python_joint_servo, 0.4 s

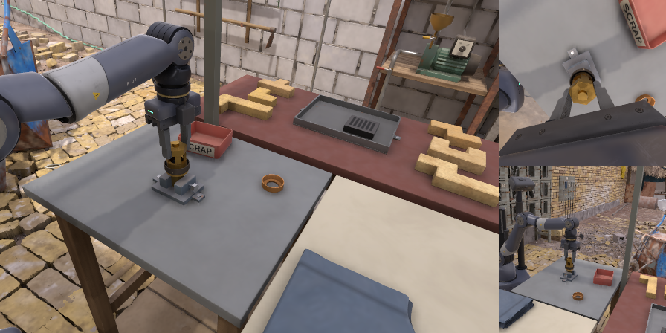R joints -32 39 40 0 100 95, 520 292 118, 0 -1 -100, 89 45 0, 43. Torso joints 278. Base. Camera 390 -309 500, 39 72 -57, 91 -42 8
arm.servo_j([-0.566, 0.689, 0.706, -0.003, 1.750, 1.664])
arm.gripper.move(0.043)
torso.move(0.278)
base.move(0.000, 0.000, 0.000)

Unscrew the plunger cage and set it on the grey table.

arm.servo_j([-0.566, 0.686, 0.710, -0.003, 1.747, 0.712])
arm.gripper.move(0.030)
